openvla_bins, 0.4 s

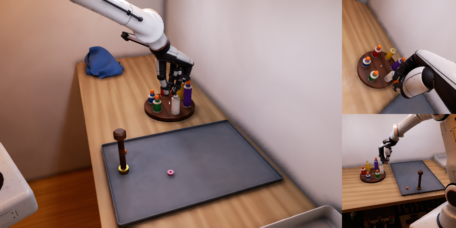R -5 -89 1000, -3 86 51, 62 -39 68, 4, tips 22 54 176, 34 79 178, 9 78 178, -14 60 80, -31 60 73. Base. Camera 603, 1 -85 -53

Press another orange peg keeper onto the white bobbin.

145 116 157 128 127 127 0 128 128 128 128 128 128 128 128 128 128 128 128 128 128 128 128 128 128
